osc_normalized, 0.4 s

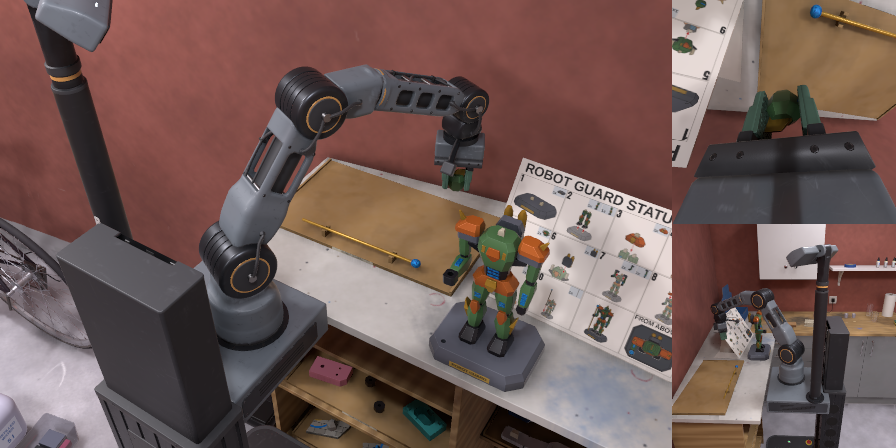R 498 -218 225, -2 0 -100, -41 91 1, 33. Base. Camera -615 -714 1121, 62 45 -64, 56 -83 -4

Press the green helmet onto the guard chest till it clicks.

[-0.382, -0.302, 0.346, -0.061, -0.034, 0.570, 0.53, 0.000, 0.000, 0.000]
